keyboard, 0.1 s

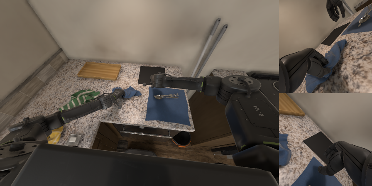R 93 529 457, 0 99 12, 1 -12 99, 35, tips 12 16 104, 18 63 105, 3 63 105, -10 63 102, -23 66 92. L -125 594 391, 11 96 27, -38 29 -88, 4, tips 13 -32 104, 18 -48 105, 3 -49 105, -11 -49 102, -23 -50 92. Base. Head 6 54. Camera 1541, 0 81 58, 100 0 0

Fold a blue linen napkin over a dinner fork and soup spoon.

L> z6 thumb 0 -2 -1
